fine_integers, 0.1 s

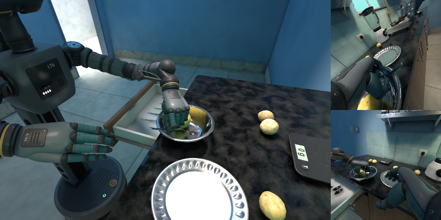R 488 -178 284, 16 63 -76, 93 15 32, 78, tips 15 0 124, 21 93 125, 4 94 126, -12 94 122, -28 95 107. L 603 8 184, 6 -35 -93, -65 70 -30, 0, tips 18 -35 107, 19 -54 108, 7 -44 68, -10 -42 60, -22 -40 55. Camera 769 -365 571, -35 73 -59, 92 40 -5
48846,-17784,28449,-16456,-21678,-9215,7827,1486,10,12421,2067,9307,12545,378,9367,12565,-1233,9392,12167,-2797,9505,10700,60339,835,18355,10646,-28249,5482,0,1821,-3463,10675,1941,-5427,10765,652,-4389,6814,-994,-4193,5994,-2184,-4047,5461

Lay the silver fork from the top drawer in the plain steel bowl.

48832,-17782,28458,-16456,-21682,-9213,7847,1494,-12,12419,2071,9290,12547,382,9384,12566,-1229,9409,12166,-2782,9577,10698,60332,846,18373,10651,-28256,5481,375,1819,-3163,10665,1939,-5781,10763,653,-4390,6736,-1011,-4184,5928,-2113,-4029,5413
